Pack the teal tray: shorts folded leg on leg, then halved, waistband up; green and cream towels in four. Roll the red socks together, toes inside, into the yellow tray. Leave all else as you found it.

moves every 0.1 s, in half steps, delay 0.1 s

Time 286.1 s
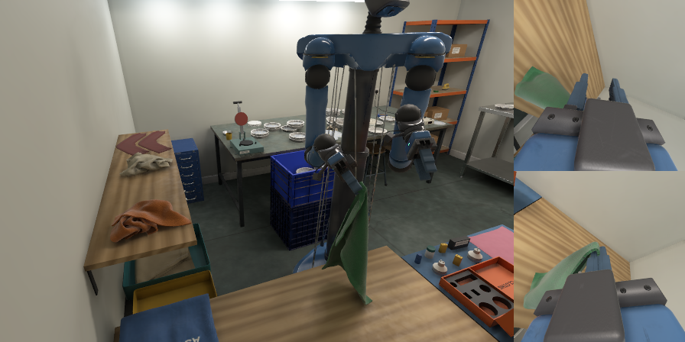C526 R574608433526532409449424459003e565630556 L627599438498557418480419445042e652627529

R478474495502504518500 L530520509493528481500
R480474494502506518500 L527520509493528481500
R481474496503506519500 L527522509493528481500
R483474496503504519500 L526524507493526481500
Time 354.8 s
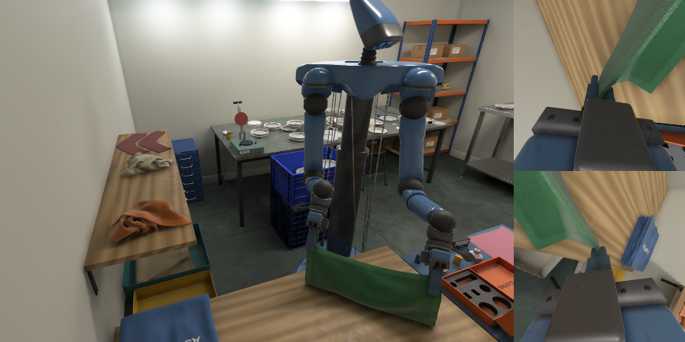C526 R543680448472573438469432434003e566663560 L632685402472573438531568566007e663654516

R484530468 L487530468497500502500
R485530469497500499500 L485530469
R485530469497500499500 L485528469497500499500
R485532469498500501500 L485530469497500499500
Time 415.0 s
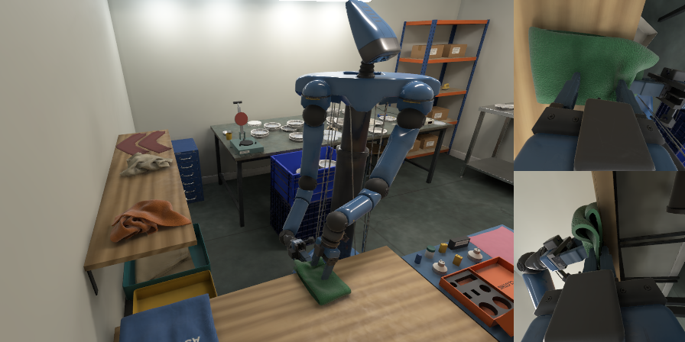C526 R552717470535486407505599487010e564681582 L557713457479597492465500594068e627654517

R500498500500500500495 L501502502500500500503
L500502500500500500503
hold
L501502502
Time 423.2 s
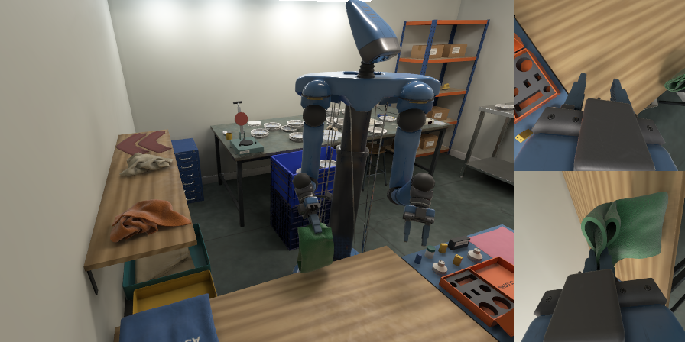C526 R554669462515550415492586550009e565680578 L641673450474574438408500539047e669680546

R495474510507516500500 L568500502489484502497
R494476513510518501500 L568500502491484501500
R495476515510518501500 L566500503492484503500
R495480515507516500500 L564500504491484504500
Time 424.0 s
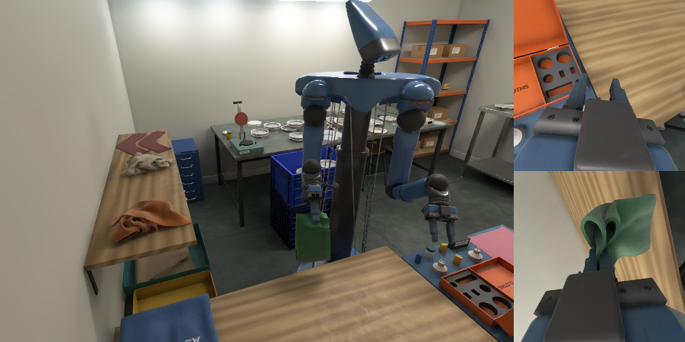C526 R552661467496559419504581558008e565680573 L666674451484564425402500520044e673681561

hold
hold
hold
hold
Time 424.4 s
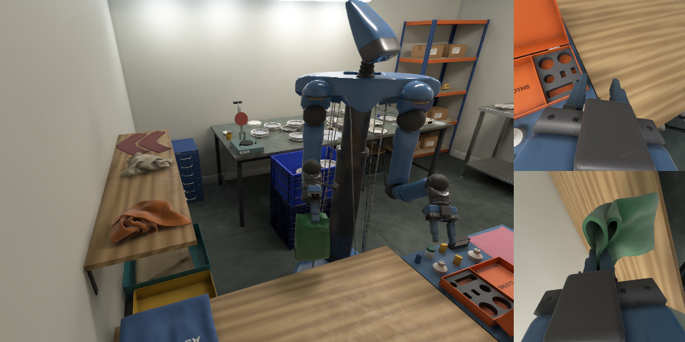C526 R551661467495559419504581559008e565680574 L666674451484564425402500520044e673681561

hold
hold
hold
hold
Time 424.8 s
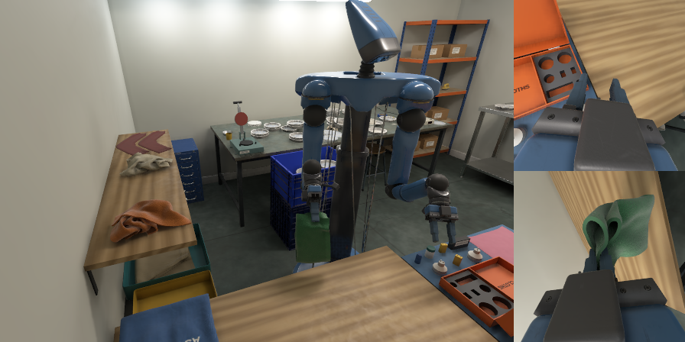C526 R551661467495559419504581559008e565680574 L666674451484564425402500520044e673681561

hold
hold
hold
R499500503500506500500
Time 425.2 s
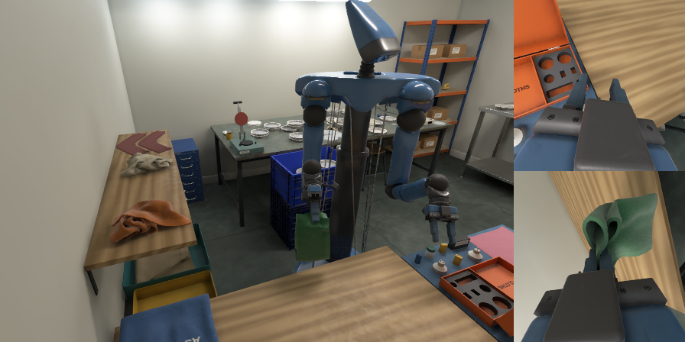C526 R551661467495559419504581559008e565680574 L666674451484564425402500520044e673681561

R498502508498514501500
R494502513497522502500
R494504516494530502500
R493504519492532503500
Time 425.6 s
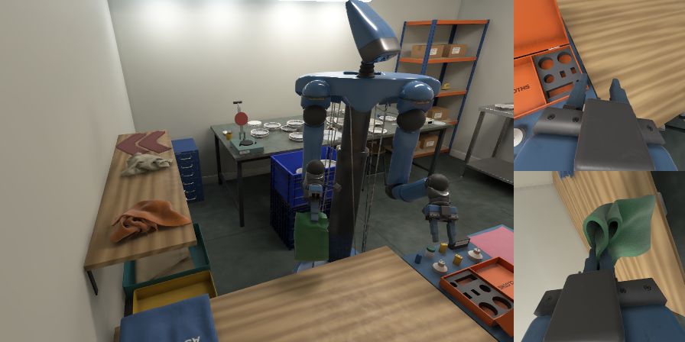C526 R551662469484557419510582556008e566680576 L666674451484564425402500520044e673681561

R492504522492532503500
R492504522494530502500
R492506522494530502500
R490506521491532504500
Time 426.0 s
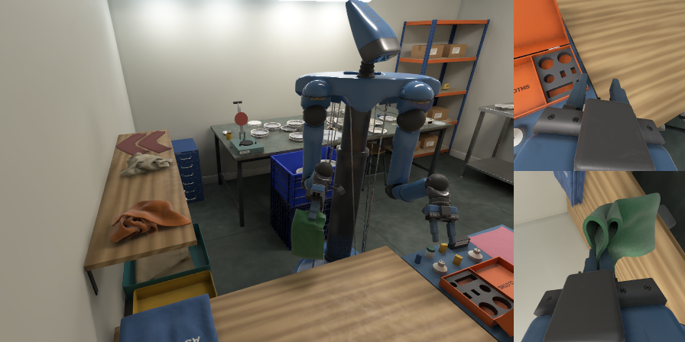C526 R549663474465552423521585548008e568681582 L666674451484564425402500520044e673681561

R491506523490530506500
R490506525491530508500
R488506526491530508500
R488506526489528509500
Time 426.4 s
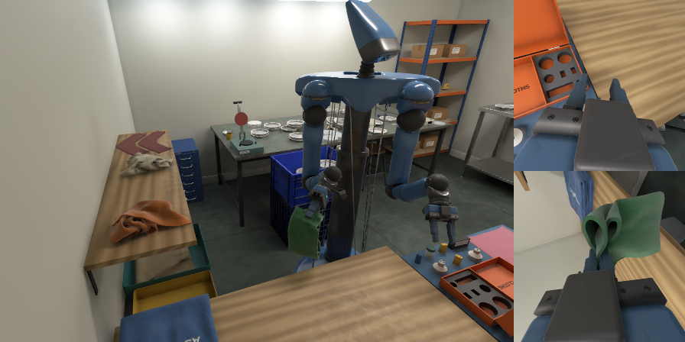C526 R547664479445545430526589536008e569681586 L666674451484564425402500520044e673681561

R490506525489528509500
R490506528489530509500
R490506528491528508500
R492506524493522507500
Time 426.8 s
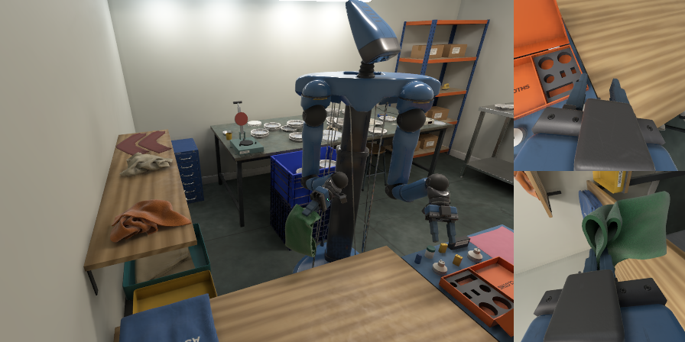C526 R544666485428535441527593524008e568681589 L666674451484564425402500520044e673681561

R493504519493518504500
R497500509495510503500
hold
hold
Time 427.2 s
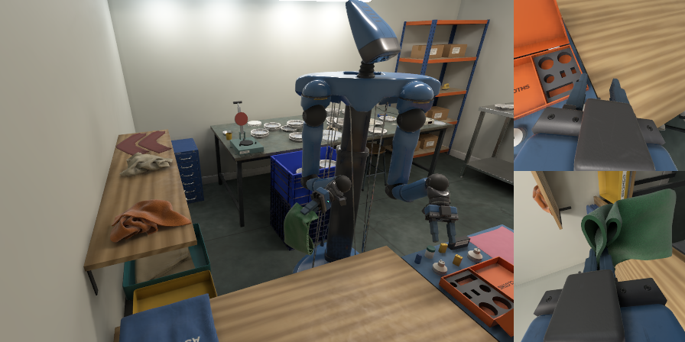C526 R543667488421531447526595517008e568681589 L666674451484564425402500520044e673681561

hold
hold
hold
hold
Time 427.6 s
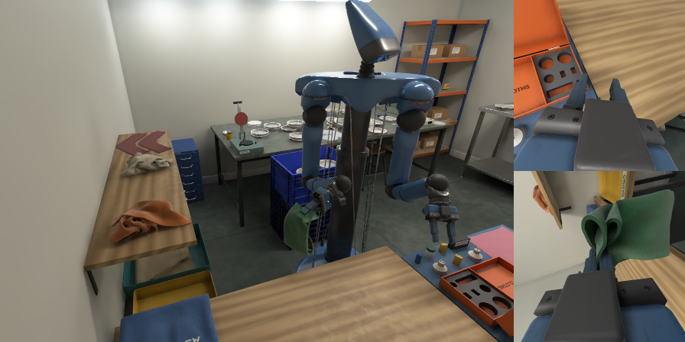C526 R543667488421531447526595517008e568681589 L666674451484564425402500520044e673681561

hold
B499499497
B497495488
R498500501 B495489475
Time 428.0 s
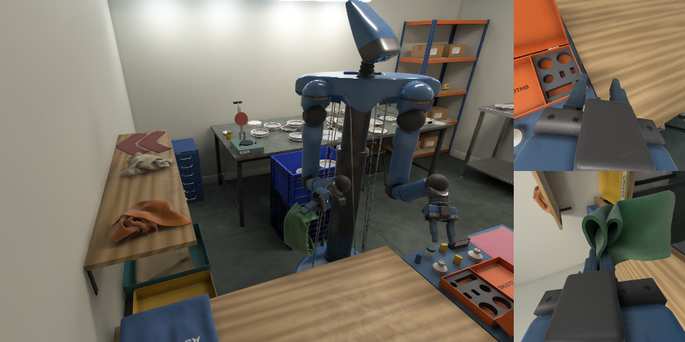C526 R542667489420531448526595517008e568681589 L665674451484564425402500521044e673681561

B491483461
B488479449
B485475439
B484472433
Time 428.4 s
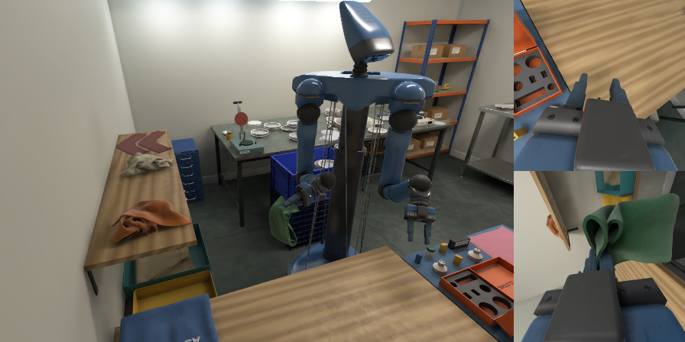C526 R522667507414531459528595514008e562681601 L639674453474564428406500534044e663681561

L502498503500498500500 B483471429
B483471428
B483472430
B484474435
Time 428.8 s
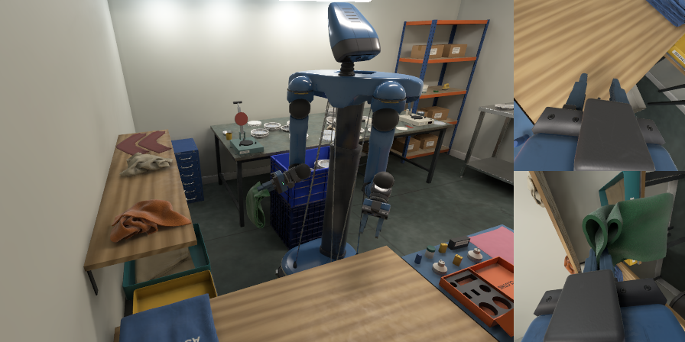C526 R495667543407531478530595507008e555681625 L597674465460564435415500553044e644681565

B486477443
B489481453
B493486465
B496492479
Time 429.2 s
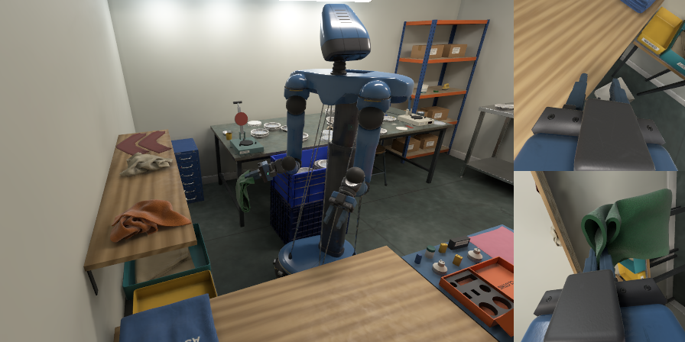C526 R480667574405531494531595502008e553681646 L568673480450564442425500566044e630681571

B499496490
B505492488
B512480473
B518467455
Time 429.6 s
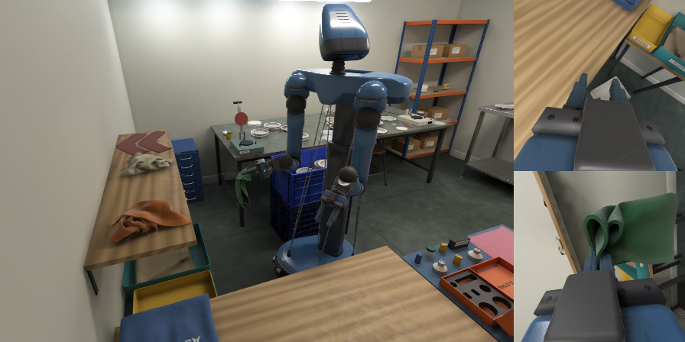C526 R476666581405530499530595501008e552681652 L560674483446564445428499570044e625681572

B521458443
B523455439
B522458443
B518465452
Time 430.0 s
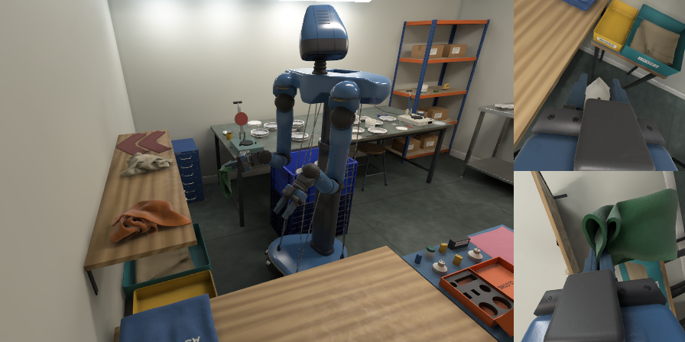C526 R449667612406531515531595495008e539681666 L514674501438565455441500581044e599681576

B512477466
B505490484
B504497496
B511494500
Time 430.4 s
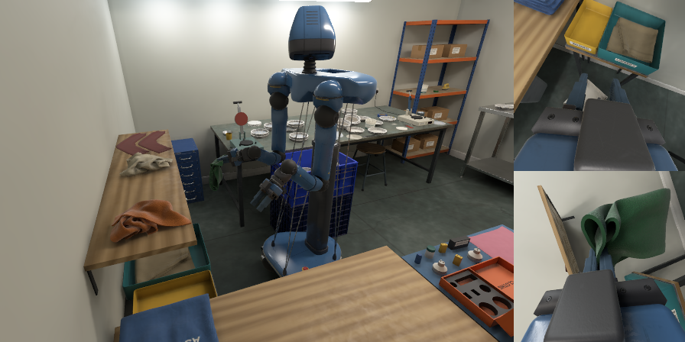C526 R439667629408531523530595493008e532681677 L495674513435564460448500586044e581681581

B521487498
B529481496
B533479495
B532479496
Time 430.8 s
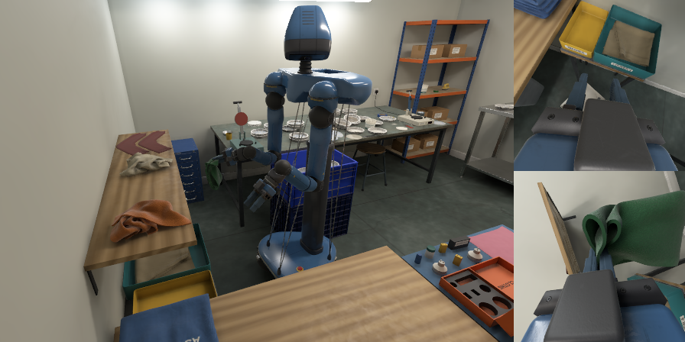C526 R429666630408531524530595493008e523681678 L484674513434564461449500586044e572681582

B527482497
B519487498
B509494499
B503498500
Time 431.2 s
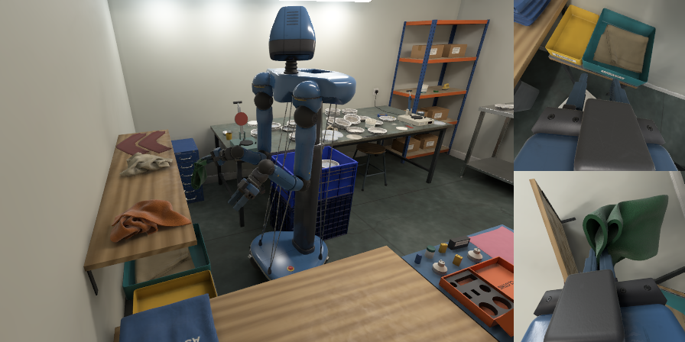C526 R414667632408531525530595492008e508681680 L468674515434565462450500587044e556681583

B507496503
B516489507
B525483510
B531479512
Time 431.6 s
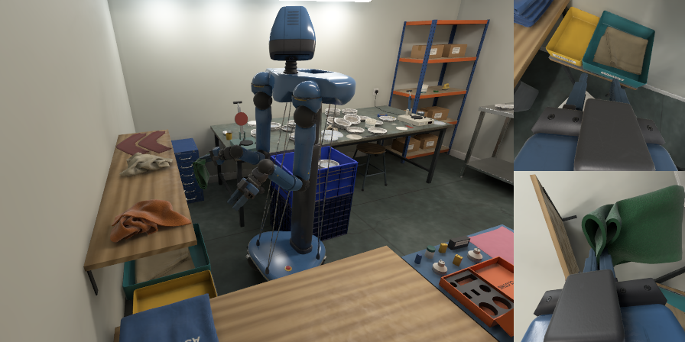C526 R412666631407530523529595493008e504681680 L467673515434564461449499586044e553681584

B535477514
B536476514
B534478514
B530480513
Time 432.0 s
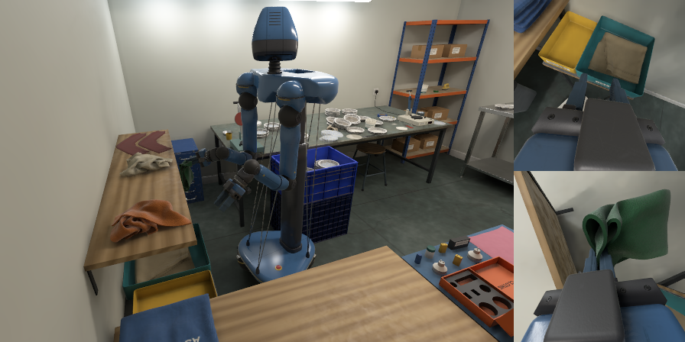C526 R392667627407531520530595494008e484681680 L452674514436564458445500584044e537681586

B525484511
B518488508
B510493504
B504497503
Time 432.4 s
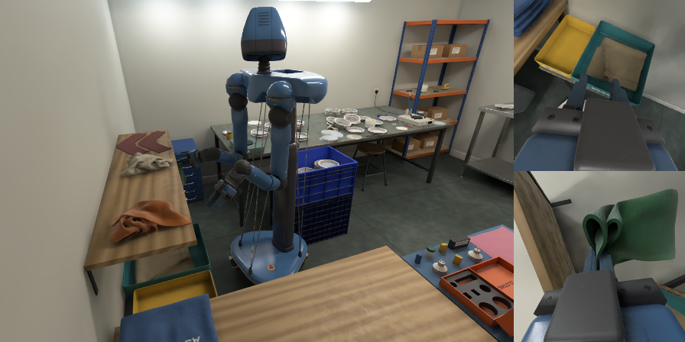C526 R380667624406531517531595495008e470681679 L443674512438565456443500582044e525681587

B502499511
B504498525
B507495539
B510493551
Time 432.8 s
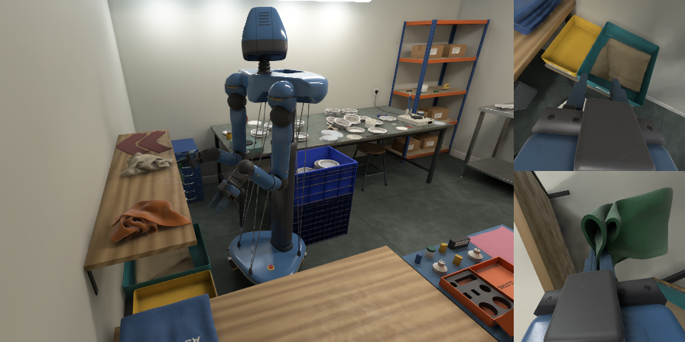C526 R381666617405530512530595496008e466681677 L450673508439564453438500579044e526681587

B512493560
B513492566
B514492570
B514492571
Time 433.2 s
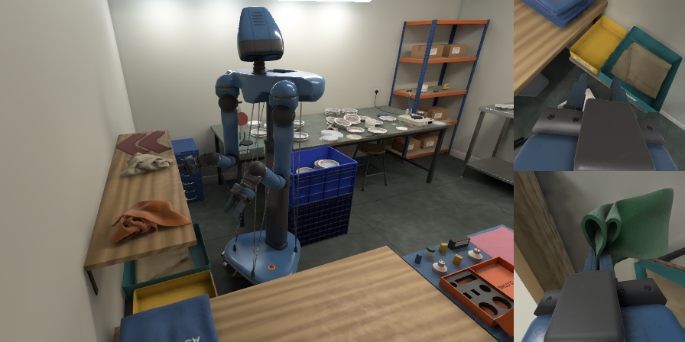C526 R381667592405531494531595502008e455681668 L470674498450564442425500566044e530681590

B513493568
B511493562
B509494553
B508495542
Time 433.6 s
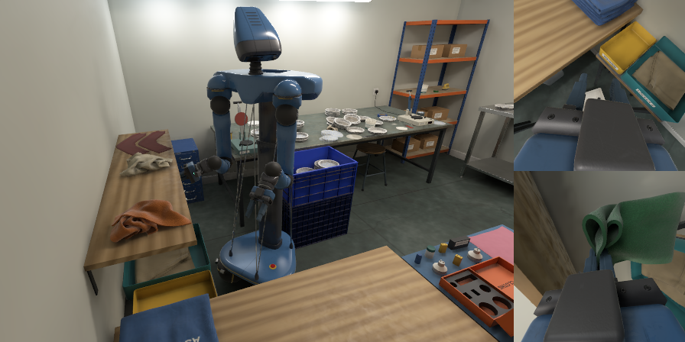C526 R388667565408531475530595508008e445681655 L494674492462564433413500549044e534681594

B506497529
B503499515
R500500500503498501500 B501500509
R501498502 B501500517
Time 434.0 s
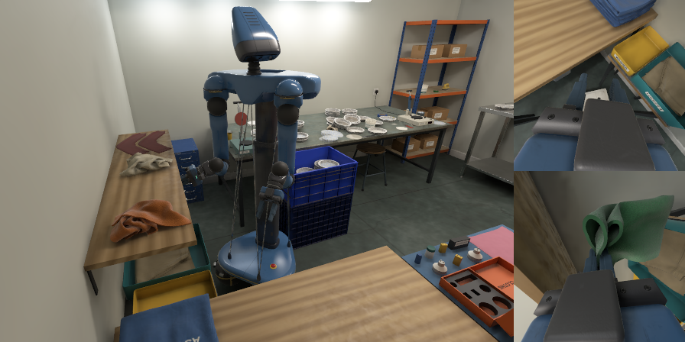C526 R393667556411531468529595510008e441681648 L504674491468564431409500542044e536681596

B503500533
B506500548
B507500558
B508500565
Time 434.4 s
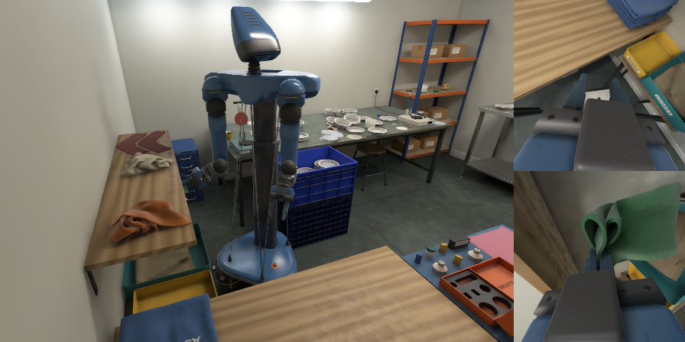C526 R402667543415531457527595514008e440681642 L520673491476564427405500532044e539681598

B508500566
B507500561
B506500553
B505500541
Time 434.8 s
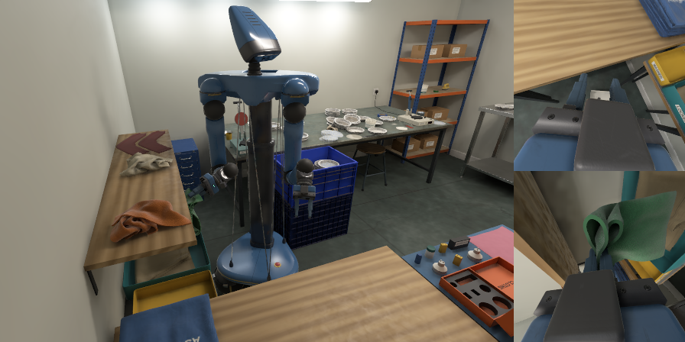C526 R422667523425531442524595519008e440681627 L548674495490564424401500513044e546681604

B503500526
B501500510
hold
hold
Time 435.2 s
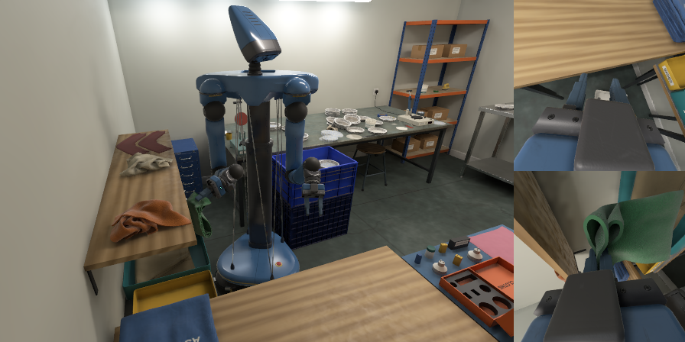C526 R429667517429531437523595521008e441681621 L557674497495564424400500506044e548681607

hold
hold
hold
hold
